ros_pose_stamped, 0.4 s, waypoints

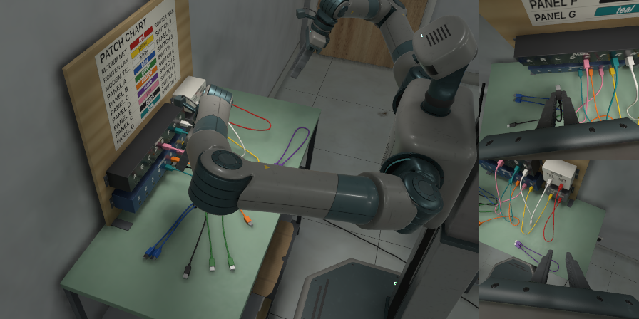R 471 -346 259, 36 10 -93, 25 -97 0, 34. L 667 146 184, 40 4 -92, 9 -100 0, 14. Base. Camera 211 977 1054, 24 -70 -67, -94 -34 2
right_pose: {position: {x: 0.4708, y: -0.3464, z: 0.2595}, orientation: {x: -0.974, y: -0.125, z: -0.189, w: 0.027}}
right_gripper: {position: 0.0338}
left_pose: {position: {x: 0.6667, y: 0.1458, z: 0.1835}, orientation: {x: -0.978, y: -0.043, z: -0.205, w: 0.010}}
left_gripper: {position: 0.0139}
base: {forward: 0.0000, left: 0.0000, turn_left: 0.000}

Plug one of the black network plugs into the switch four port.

right_pose: {position: {x: 0.4709, y: -0.3470, z: 0.2592}, orientation: {x: -0.974, y: -0.125, z: -0.189, w: 0.027}}
left_pose: {position: {x: 0.7195, y: 0.1020, z: 0.1724}, orientation: {x: -0.979, y: 0.003, z: -0.206, w: -0.003}}
left_gripper: {position: 0.0000}
base: {forward: 0.0001, left: 0.0000, turn_left: 0.000}
